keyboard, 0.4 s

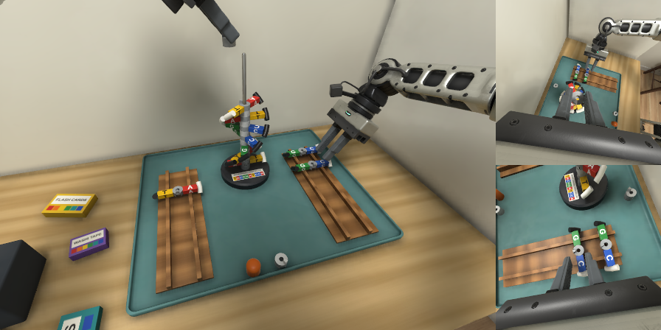R 198 359 457, -50 86 -14, -26 0 96, 26. L -34 86 442, 60 76 22, 34 0 -94, 22. Base. Head -12 42. Camera 428, 0 66 75, 100 0 0

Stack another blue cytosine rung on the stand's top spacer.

R> f18 w2 L> d19 f3 w4 x22
